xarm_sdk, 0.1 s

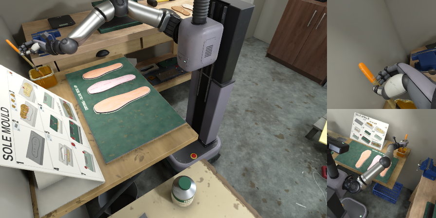R 757 -315 182, 98 6 -21, 8 -99 9, 9, tips 12 27 104, 19 50 104, 5 48 105, -9 36 47. Base. Camera 642 639 597, -37 -59 -72, -84 54 0
arm.set_servo_cartesian([756.6, -315.2, 181.8, 155.8, -76.7, 28.2])
arm.set_gripper_position(94)
arm.move_thumb(12.0, 27.4, 103.8)
arm.move_index(19.3, 50.2, 103.7)
arm.move_middle(5.1, 47.6, 104.7)
arm.move_ring(-8.7, 35.8, 47.4)
base.move(0.0, 0.0, 0.0)

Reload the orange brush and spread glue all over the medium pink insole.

arm.set_servo_cartesian([756.5, -314.2, 157.7, 155.9, -76.7, 28.1])
arm.set_gripper_position(0)
arm.move_thumb(11.9, 38.8, 100.0)
arm.move_index(19.1, 48.1, 103.0)
arm.move_middle(4.5, 39.7, 101.1)
arm.move_ring(-8.7, 35.5, 48.1)
